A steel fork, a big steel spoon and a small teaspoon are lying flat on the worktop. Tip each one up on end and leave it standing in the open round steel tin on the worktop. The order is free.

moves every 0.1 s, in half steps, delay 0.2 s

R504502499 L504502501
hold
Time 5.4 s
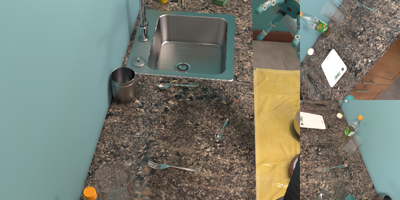C545 R583685508434539436429494570142t500418647i571541647m429541647e611708600 L613735411420550533549523584142t500582647i571459647m429459647e684755345

R504502501
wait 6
Rt500501500i499500500m501500500
R496508503502502498500t500509500i492496500m508496500
R485516505505506495500t500512500i490494500m510494500
R463532510511514490500t500511500i491494500m509494500
R444546517516522483500t500508499i491495499m509495499
R425568526523526478500t500506500i491495500m509495500
R414584534530528471500t500505500i491495500m509495500
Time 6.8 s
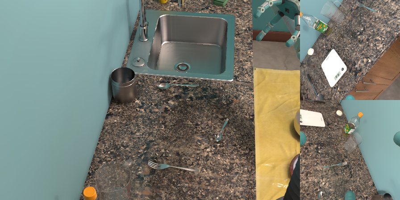C545 R581687509433542439431494572124t500430647i561535647m439535647e611708600 L613735411420550533549523584142t500582647i571459647m429459647e684755345

R413602540537524468500t500506500i490494500m510494500
R419610548541520467500t500507500i490494500m510494500 L502502500
R431620552543514467500t500508500i490494500m510494500
R442624556543506467500t500508500i490494498m510494498e482492489
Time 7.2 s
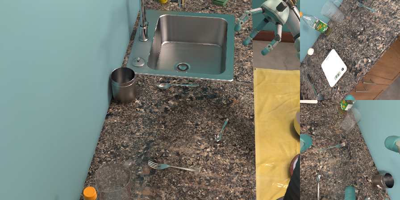C545 R568699514433559456441492580103t500437647i550529647m450529647e610706599 L613735411420550533549523584142t500582647i571459647m429459647e684755345

R455630560543498465500t500508500i490494494m510494494e478504491
R464634563543490465500t500508500i490494490m510494490
R476638563541482465500t500508500i489494488m511494488
R486638561539476465500t500512494i490494492m510494492
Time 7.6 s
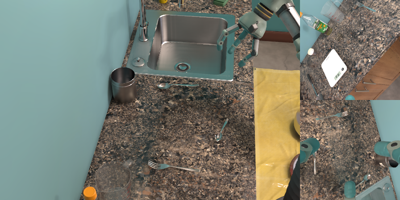C545 R557719522444579475442484580076t500447647i537521645m463521645e607708598 L613735411420550533549523584142t500582647i571459647m429459647e684755345

R498638559535470468500t500512490i491495495m509495495
R507638558533466468500t500512488i492496499m508496499
R515640556530462471500t500511491i495497499m505497499
R523642553526456471500t500509495
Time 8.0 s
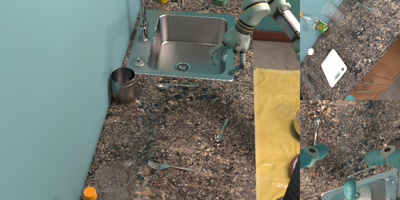C545 R553741532463592489430480568047t500461641i524514633m476514633e604714599 L613735411420550533549523584142t500582647i571459647m429459647e684755345

R528646546522450474500t500507498
R532646537517444477500t500505500
R533638515506438485500t500504500
R531622491491436495500t500503500
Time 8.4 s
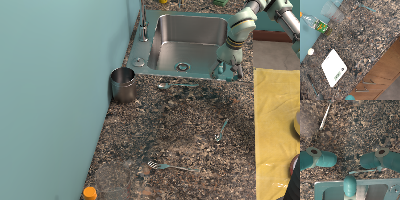C545 R556763541480598496413484547032t500473633i520511632m480511632e607717602 L613735411420550533549523584142t500582647i571459647m429459647e684755345

R523596458473438506500
R514572435460444517500
R507556432457458521500
R501550441461472521500
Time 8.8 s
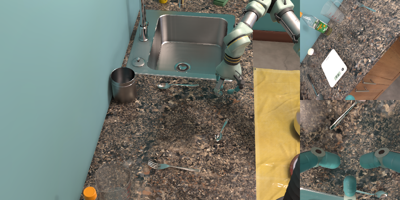C545 R560784541488599489402489515029t500478633i520511632m480511632e610720604 L613735411420550533549523584142t500582647i571459647m429459647e684755345

R500546462472484515500e506530509
R500540478483492509500
R502526489
hold
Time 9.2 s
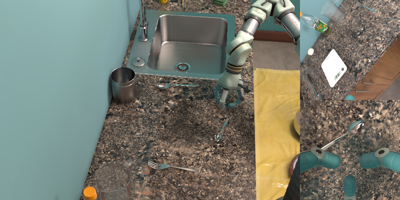C545 R561791531483593467402481499029t500478633i520511632m480511632e613725606 L613735411420550533549523584142t500582647i571459647m429459647e684755345

hold
hold
hold
hold
R502504500
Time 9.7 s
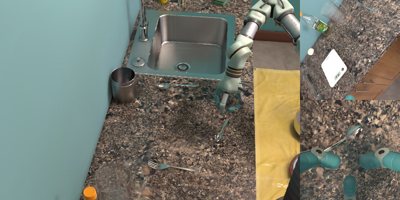C545 R561795529481591462402479498029t500478633i520511632m480511632e613727607 L613735411420550533549523584142t500582647i571459647m429459647e685755345

R504506499
hold
R504504499
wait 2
R507508505
R512518510
R519540517
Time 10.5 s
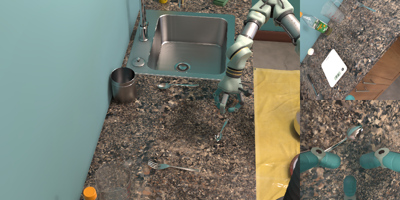C545 R561795529481591462402479498029t500478633i520511632m480511632e613727607 L613735411420550533549523584142t500582647i571459647m429459647e684755345

R524560522498500500500
R524578522
R519584517
R514572510
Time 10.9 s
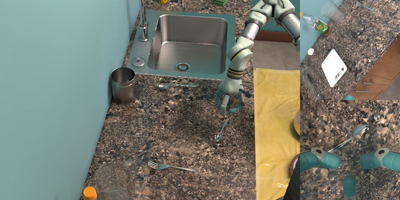C545 R563800531481591462402479498029t500478633i520511632m480511632e614726607 L613735411420550533549523584142t500582647i571459647m429459647e684755345

R509554505
R504530501
R504516499
hold
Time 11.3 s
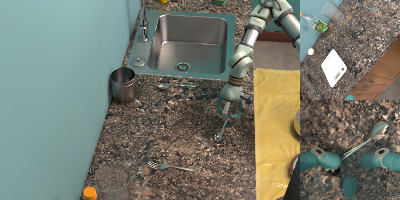C545 R565811533481590461402479498029t500478633i520511632m480511632e613728607 L613735411420550533549523584142t500582647i571459647m429459647e684755345

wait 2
R502502500
R502504500
R500508500
R502512500
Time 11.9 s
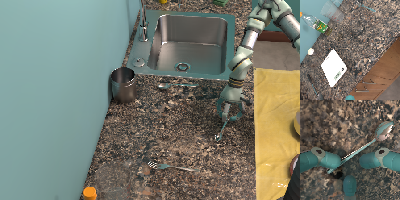C545 R565813534481590461402479498029t500478633i520511632m480511632e612728607 L613735411420550533549523584142t500582647i571459647m429459647e685755345

R502516500502502500500
R502516500
R502516500
R502516500
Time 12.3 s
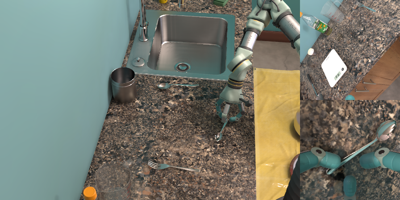C545 R565815534481590462402479498029t500478633i520511632m480511632e612729606 L613735411420550533549523584142t500582647i571459647m429459647e685755345

R502516500
R502516500500500500500
R502514500
R502514500
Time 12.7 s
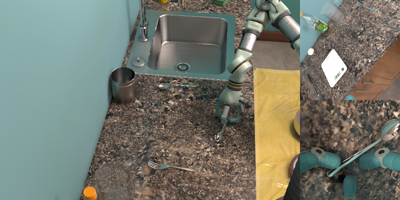C545 R565817534481591462402479498029t500478633i520511632m480511632e610730606 L613735411420550533549523584142t500582647i571459647m429459647e684755345

R502514500
R502516500
R504516499
R504516497e498508500
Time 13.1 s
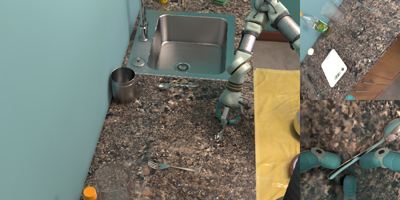C545 R564819534481591462402479498029t500478633i520511632m480511632e609730606 L613735411420550533549523584142t500582647i571459647m429459647e684755345

R504502499e502496500
R502500500
Rt500498502m499499502
hold
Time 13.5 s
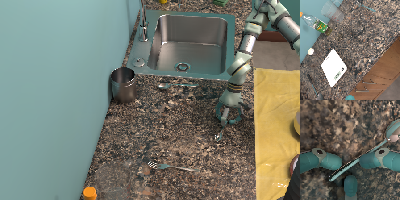C545 R565819534481591462402479498027t500479631i520511632m482512631e609731606 L613735411420550533549523584142t500582647i571459647m429459647e684755345

hold
Rt500499501
Rt500505500i496498500m504498500
R502506498
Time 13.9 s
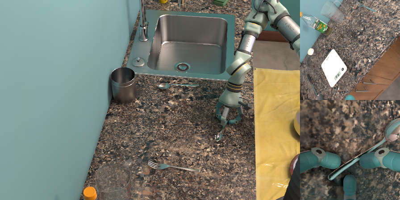C545 R564819534482591462402479498028t500478633i520511632m481511633e609730606 L613735411420550533549523584142t500582647i571459647m429459647e684755345

Rt500505500i496498500m505497500
R502506498t500504500i496498500m505497500
R504506499t500503500i496498500
R504508499t500504500i496497500m504497500
